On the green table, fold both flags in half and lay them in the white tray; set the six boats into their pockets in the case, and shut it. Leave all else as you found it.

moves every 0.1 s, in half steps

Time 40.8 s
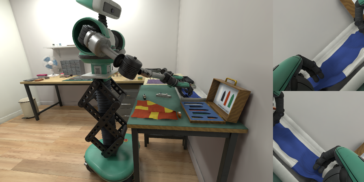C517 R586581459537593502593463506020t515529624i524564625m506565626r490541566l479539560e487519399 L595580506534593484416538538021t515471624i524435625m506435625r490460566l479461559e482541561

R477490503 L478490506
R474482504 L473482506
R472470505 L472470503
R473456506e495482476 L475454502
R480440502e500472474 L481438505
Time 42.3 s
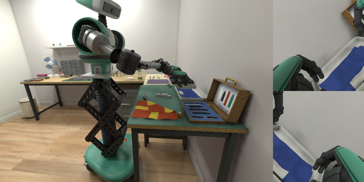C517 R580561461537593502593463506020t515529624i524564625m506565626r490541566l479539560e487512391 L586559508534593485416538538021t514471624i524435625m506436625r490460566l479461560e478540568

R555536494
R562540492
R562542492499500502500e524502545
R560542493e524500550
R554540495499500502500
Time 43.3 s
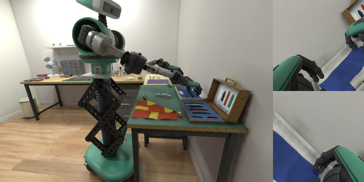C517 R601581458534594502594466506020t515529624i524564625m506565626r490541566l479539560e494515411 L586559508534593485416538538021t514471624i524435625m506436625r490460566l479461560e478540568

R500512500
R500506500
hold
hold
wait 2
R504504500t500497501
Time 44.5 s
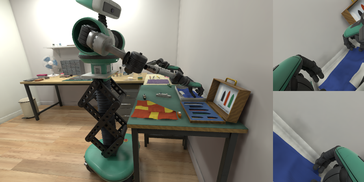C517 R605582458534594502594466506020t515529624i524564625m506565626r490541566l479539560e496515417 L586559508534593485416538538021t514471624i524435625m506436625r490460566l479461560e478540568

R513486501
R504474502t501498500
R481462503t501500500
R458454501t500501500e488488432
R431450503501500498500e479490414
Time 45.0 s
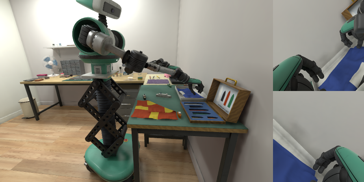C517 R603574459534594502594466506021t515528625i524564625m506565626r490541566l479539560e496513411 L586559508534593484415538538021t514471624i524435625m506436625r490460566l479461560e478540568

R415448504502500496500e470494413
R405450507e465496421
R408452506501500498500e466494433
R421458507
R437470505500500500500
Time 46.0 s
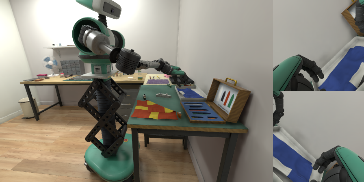C517 R577559461537593502593463505020t515529625i524564625m506565626r490541566l479539560e486511390 L586559508534593485416538538021t514471624i524435625m506436625r490460566l479461560e478540568

B499502500
B498502500
hold
hold
hold
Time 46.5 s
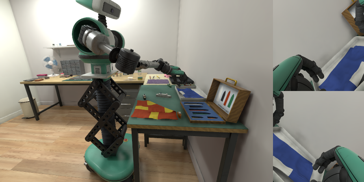C517 R576559462537593502593463506020t515529625i524564625m506565626r490541566l479539560e486511390 L585559509534593484416538538021t514471624i524435625m506436625r490460566l479461560e477540569

hold
hold
hold
R489500486500496504500t500499500i500501500m500501500 L482500481501504503500t501502500i500497500m500497500
R477502468499494508500t500494500i500507500m500506500 L464502458504508506500t501508500i500492500m500492500
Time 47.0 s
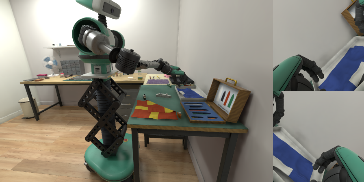C517 R576560461536593503593464506020t515529625i524564625m506565626r490541566l479539560e485511389 L584559508534593484416537539021t515471624i524435625m506435625r490460566l479461560e477540569

R466504448500490511500t500488500i500512500m500512500 L447504437506512511500t500513500i500487500m500487500
R458506440499488513500t500484500i500516500m500516500 L437504424506512511500t500517500i500483500m500483500
R455508434498486514500t500483500i500517500m500517500 L431506418507514514500t500516500i500485500m500485500
R452508435497484516500e455462443 L428508416507516514500
R451508433497484516500e454456445 L428506416507516514500
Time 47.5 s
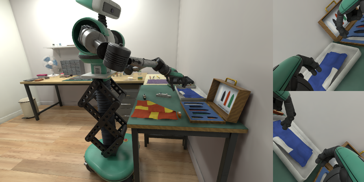C517 R565561446525597504595474517061t515509625i524585626m506585626r490541566l479539560e475505375 L568561489522597487418526550062t515492624i524415625m506415625r490460566l479461560e477543563

R453506433497486516500 L426506415508516512500
R451508433497486516500 L427506413510516513500
R453506433497486516500 L427506413510516513500
R453508433495486517500 L427506413510516513500
R452508435495484517500 L427508413510516513500
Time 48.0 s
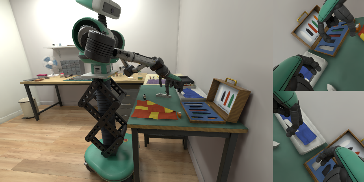C517 R552563429512599503595488530065t515507625i524587626m506587626r490541566l479539560e462495365 L548563467510599493423512563065t515494624i524414625m506414625r490460566l479461560e478545552

R452508435495484515500 L428506414510516513500e524496451
R453508433495484515500 L428506414510516513500e544482465
R452506435495486515500 L428506416510516511500e547478462
R452508435493486516500 L428508416510516511500e529486443
R452508435494484515500 L426508415510516511500e510492428
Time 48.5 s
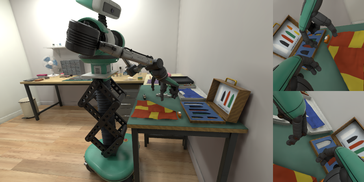C517 R539565412499600499591502542065t515507625i524587626m506587626r490541566l479539560e450489359 L529565445499600502433498574065t515494624i524413625m506414625r490460566l479461560e486543539

R450508434494484515500 L427506413510516511500
R454506436494486515500 L428506416511516509500e511482424
R456506441492486514500 L432506420511514509500e531468435
R463506451493488512500 L444506434510512507500e540458448
R471504461496490509500 L457504448507508505500e537460460
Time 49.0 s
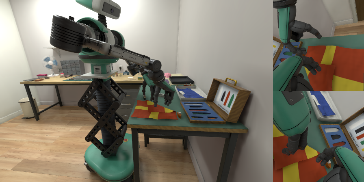C517 R527567396488599492584515553065t515507625i524587626m506587626r490541566l479539560e441486357 L511567425492599513444485581065t515494624i524413625m506414625r490460566l479461560e491536521

R484502478498494505500 L474502469503504503500e521474477
hold
hold
hold
R504514502 L501512503e508496508
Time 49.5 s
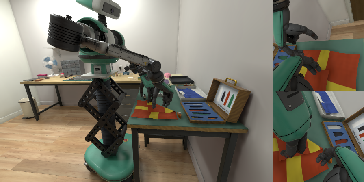C517 R525568393485598491582517555065t515507625i524587626m506587626r490541566l479539560e440485357 L507567421491598515445483582065t515494624i524413625m506414625r490460566l479461560e494533518

R506530501500498500500 L504528502500498500500e517492512
R508542501500496500500 L505542502e519490512
R508548501500496500500 L505548502500496500500e517490512
R507544503 L503544503e516486509
R505538502500498500500 L503536503e516486507
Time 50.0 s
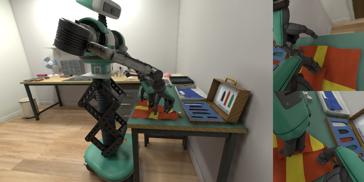C517 R527578393485598490581517556065t515507625i524587626m506587626r490541566l479539560e445489358 L508577422490598515444483581065t515494624i524413625m506414625r490460566l479461560e498530520

R502528501 L499526502500498500500e514488504
R500520500 L500520500e510492502
R500514500 L500514500e508490501
R500510500 L500510500e508490501
R498510499
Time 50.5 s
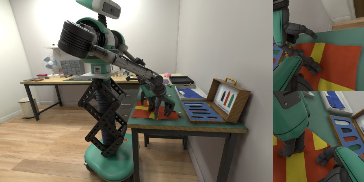C517 R528582393486599490580517557064t515507625i524585625m506586625r490541566l479539560e447490359 L508582422491599514443483580065t515494624i524414625m506414625r490460566l479461560e501527520

L502506501499500502500
Li500499500m500499500
Ri501503500m500503500
L501504503
Ri501504500m500504500 L509504508502496501500
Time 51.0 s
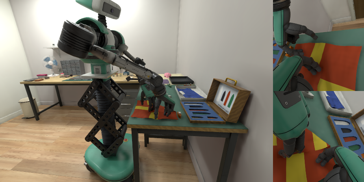C517 R528582393487599491581516557063t515507625i524585625m506585625r490541566l479539560e447490358 L508582422490599513443484580065t515494624i524414625m506414625r490460566l479461560e501527521

R498506499 L518504514502490501500
L530502522502486501500m500499501
R498504499i500504500m501504501 L536502527502484501500
L541504531503482499500
L540504533503480499500i499499500
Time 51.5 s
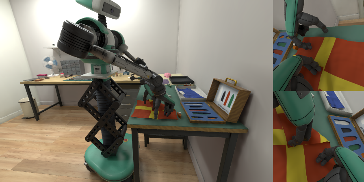C517 R528582393486599491581516557065t515507625i524586625m506587625r490541566l479539560e446490358 L515582427489599512434484574066t515494624i524413625m507413625r490460566l479461560e502528525

L540504533502480501500
Rm500503501 L542504534502480501500m499498500
L542504534502480501500
L542504534502478501500
L541504531502480501500
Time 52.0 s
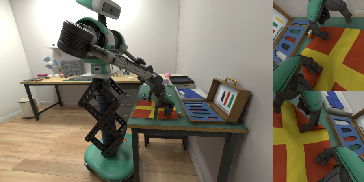C517 R528582393487599490581517557065t515507625i524587625m506587625r490541566l479539560e446490358 L524582434487599510423484561066t515494624i523413625m506413625r490460566l479461560e503528530

L541504531502480501500i500500501
L543504532502480501500e507494514
L543504532502480501500
Ri501503500 L543506532502480501500m499500501
L543504532502480501500
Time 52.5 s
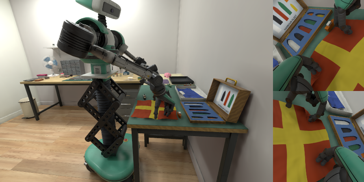C517 R528582393487599490581517557065t515507625i524587625m506587625r490541566l479539560e446490358 L534582441485599507414484548065t515494624i524414626m506412625r490460566l479461560e504527534

R500504500 L543504532502480501500i499498499
R500500500 L541500531504480500500
R500490500 L534490526502482501500m500499500
R499480502500502500500 L526478520500486500500
R496464505501508498500i499498500m500500499 L508464512499492497500m501500499
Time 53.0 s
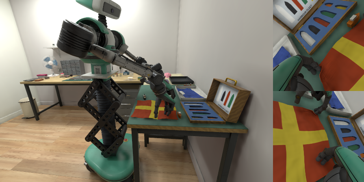C517 R528580393486599490581517557068t515507625i524590625m506590626r490541566l479539560e446490358 L543580448484599505407483534066t515494624i523413625m506413626r490460566l479461560e505526537

R489456506502518496500m500498499 L488454508501496494500i501500500
R480452506504534491500 L467450505498498490500i501501500
R474452510506546487500i500499500m500498500 L451452502495500487500e501498522
R468454514505554485500i500499500m500499500 L443456501496502485500
R469458517504558482500 L441458500496502483500
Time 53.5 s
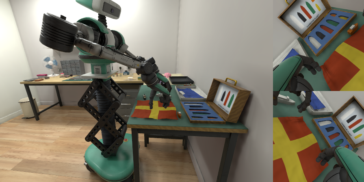C517 R522569395493600497595508530065t515507625i524587625m506587625r490541566l479539560e433484357 L535568449494600502406493533066t515494624i524413625m506413625r490460566l479461560e505526541

R472466514503552484500 L445468500496502485500
R480472511504540486500 L458474501496502489500
R489484506501524492500 L476486500498500495500
hold
hold
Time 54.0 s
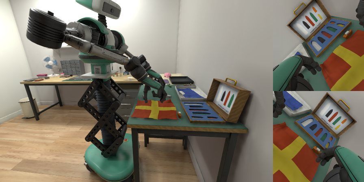C517 R518563398502600500600498501065t515507625i524587625m506587625r490541566l479539560e425482357 L526562449502600499406502533066t515494624i524413625m506413625r490460566l479461560e504527543

hold
R498512499 L495512498
R496526498500498500500 L492526494500498500500
R494540499500496500500 L488542493
R494548499500496500500 L488548493500498500500
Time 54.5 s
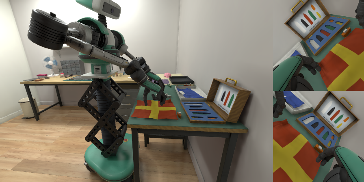C517 R517568398502600500600498502065t515507625i524587625m506587625r490541566l479539560e427483357 L525567448502600499405502532066t515494624i524413625m506413625r490460566l479461560e503529542

R496554498 L490554493500498500500e489512495
R496556498500498500500 L493556497e491510496
R500548500 L496550498
R500540500 L497542501
R499530502 L499530502
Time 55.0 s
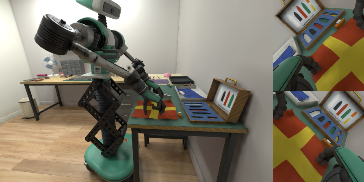C517 R517581398502600500600498504065t515507625i524587625m506587625r490541566l479539560e432487357 L524580447502600499405502532066t515494624i524413625m506413625r490460566l479461560e500532541

R499522502 L500522500
R500514500 L500514500
R500510500 L500510500
R500506500
Rt500502500i500498500m500498500
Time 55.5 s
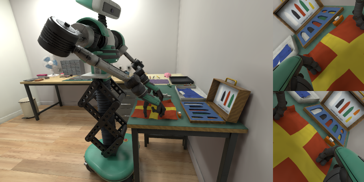C517 R517584398502600500600498504065t514506625i524587625m506587625r490541566l479539560e434488357 L524584447502600499405502532066t515494624i524413625m506413625r490460566l479461560e499533541

Rt501506500i500496500m500496500r500500498l500500498 L500504500
Rt501511500i500494500m500494500r500500497l501500497 Lt500499501m500501500
Rt501514499i500493500m500492499 Lt500495500i500503500m500503500
R498504499t502527497i499489499m500486498r500500497l501501497 Lt500494500i500505500m500505500
R501502498t503539492i499483498m499482496r500500497 L502502501i500506500m500505500
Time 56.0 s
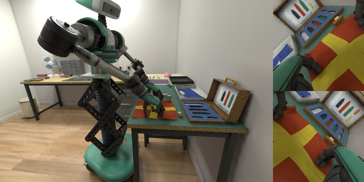C517 R516584398501600500600499504052t515512624i523579625m506579624r490540562l479539557e434488357 L523584447501600499405502532062t515493624i524416625m506415625r490460566l479461560e499533541

Rt503538490i499481497m499483496l500500498 Lt500494500i500505500m500505500
Rt503529489i499482496m499483496r500500497l500500498 Lt500494500i500505500m500505500
Rt502515494i499486496m500486497l500500498 Lt500495500i500505500m500505500
Rt501509498i499489497m500489498r500501497l500501498 L499502502t500495500i500505500m500505500
Rt501510497i499488497m500491498l500501498 Lt500495500i500505500m500505500
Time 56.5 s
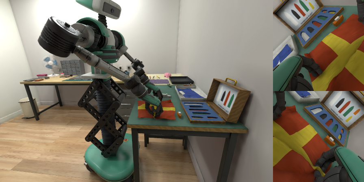C517 R517585398502600500600498504000t518548616i523560623m506558621r490541558l479540553e434488357 L524584447502600499405502532052t515489624i524423625m506421625r490460566l479461560e499533541

Rt501511496i499487497m500490498 Lt500495500i500505500m500505500
Rt501513494i498485495m500489496r499501499 Lt500495500i500505500m500505500
Rt501515493i498484494m500488495l500501499 Lt500494500i500505500m500505500
Rt501516492i497483494m499488495r500501499 Li500505500m500505500
Rr500501499 Lt500494500i500505500m500505500
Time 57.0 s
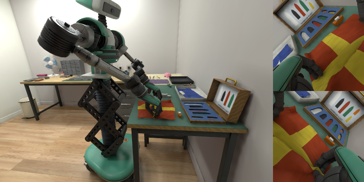C517 R517584398502600500600498504000t519548618i523560624m507556623r490542557l478541551e434488357 L524584447502600499405502532043t515487624i524430625m506428625r490460566l479461560e499533541

Rt500517492i497482494m499487494 Li500505500m500505500
Rt501518491i498482493 Lt500494500i500506500m500505500
Ri498481493m499487494 Lt500494500i499506500m500505500
Rt501520490 Lt500494500i499507500m500505500
Rm498486493 Lt500494500i499508499m500505500
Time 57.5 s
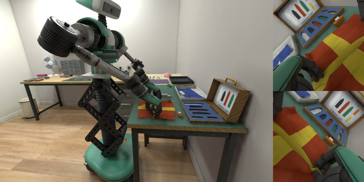C517 R517584398502600500600498504000t519547619i523558625m504553623r490543556l478542551e434488357 L524583447502600499405502531031t515481624i524434626m506436625r490460566l479461560e499533541

Ri497481492 Lt500494500i500504499m500505500
Rt501521489 Lt500494500m500505500
Lt500494500m500505500
R499502502i495481492m502489494 Lt501493500m500505500
Lt501493500m500505500
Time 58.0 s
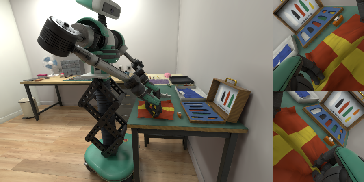C517 R517584397502600500600498503000t520547620i526558625m504551623r490543556l478542551e433488357 L523583447501600499405502532020t514476625i524438625m506443625r490460566l479461560e499533541

Rm501489494 Lt501495500m500505500
Rt499522489i494480492m497488494 Lt501497499m500505500
Lm500506500
Lm500506500
Rt499524488i495478491m496488493 Lt501488498i499504499m499503498
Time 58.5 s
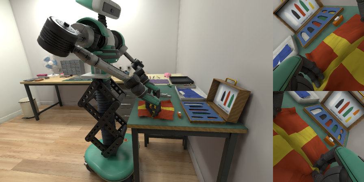C517 R517584398502600500600498504000t521547620i525558626m508551624r490543556l478542551e433488357 L524583447502600499405502532015t515474625i524438625m507450626r490460566l479461560e499533541

Rt499524487m496487492 Lt502475493i498510497m499508494r500500497l500500498
Lt504465486i497516494m498513490
Ri499477490 Lt504468485i498515494m498514491r500500497l501500497
Lr500500497l501499497
Li498511495r500500497
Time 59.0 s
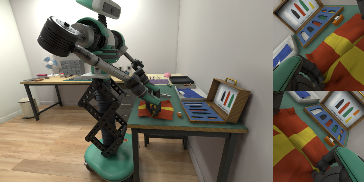C517 R517584398502600500600498504000t521546621i521559626m507548623r490543556l478542551e433488357 L524584447502600499405502532000t518459621i523447623m506454623r490460563l479461556e499533541

Rt499525486 Lt502474487i497512495m498514492r500500497l501500498
Lm498514492r500500497l500500498
Li498513495m498514492l500500498
Lt502473486r500499497l500500498
Li498514494m498514492l500499498
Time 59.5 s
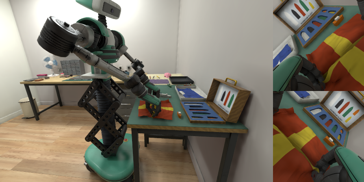C517 R517584398502600500600498504000t522546621i521559626m507548623r490543556l478542551e433488357 L524584447502600499405502531000t518458622i522447624m506456623r490460559l479460553e499533541

hold
R500500500 L500498500t501472486i498515494r499499499
R499494502 L500490500l500499499
R500484500 L500482500t501472485m498513491r500499499
R500476500i498476490m498490494 L500474500t500472485i497516493r500499499l500499499
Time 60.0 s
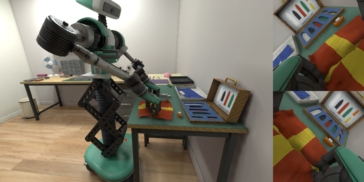C517 R517582398502600500600498504000t522547621i521559626m507548622r490543556l478542551e433487357 L524582447502600499405502531000t520457622i524446625m506458623r490458556l478459551e499533542

R500470500 L498470499t500472485r500498499
R499470502 L501468498
R499470502 L501470498i494518492m499503498
R500476500 L501474498t501475486m500500501e511490496
R502482501 L500482500i495520491
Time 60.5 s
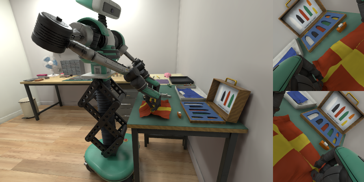C517 R517575398502600500600498504000t523547621i523559627m505543620r490543556l478542551e429485357 L524574447502600499405502532000t515452621i519443626m504468616r490457556l478458551e501531541

L498490499
Lt505476486
hold
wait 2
R499482502 L500484500
R499464502 L500464500
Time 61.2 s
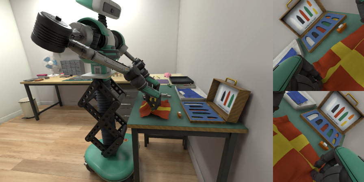C517 R517573398502600500600498504000t523547621i524559627m505543620r490543556l478542551e429484357 L524573447502600499405502532000t514452621i517443626m504469616r490457556l478458551e501530541

R500446500 L500446500
R500438500 L500436500
R498432499 L500430500
R500430500 L501428498e519476486
R500430500e472492503 L500430500e519476486
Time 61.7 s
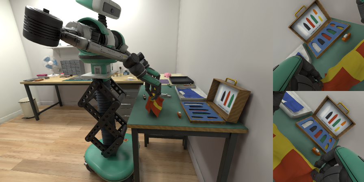C517 R517557398502600500600498503000t523547621i524559627m505543620r490543556l478542551e422480357 L524557447502600499405502532000t514452621i517443626m504469616r490457556l478458551e505527539

R502432501 L500432500e517478486
R500442500 L500442500e513482486
R500456500 L501454498e510484487
R500476500 L500474500
hold
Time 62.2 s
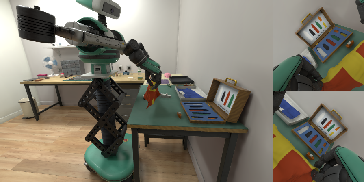C517 R517545398502600500600498503000t523547621i524559627m505543620r490543556l478542551e418478358 L524544446502600499405502532000t514452621i517443626m504469616r490457556l478458551e508522536

hold
hold
R500498500 L500500500500498500500
hold
hold
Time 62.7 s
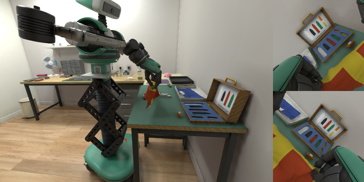C517 R517544398502600500600498503000t523547621i524559627m505543620r490543556l478542551e417478358 L524543447502600499405502531000t514452621i517443626m504469616r490457556l478458551e508522536

L500500500
hold
hold
hold
hold
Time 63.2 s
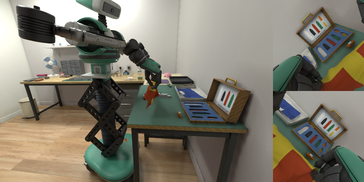C517 R517544398502600500600498503000t523547621i524559627m505543620r490543556l478542551e417478358 L524544447502600499405502531000t514452621i517443626m504469616r490457556l478458551e508522536

hold
hold
hold
hold
hold
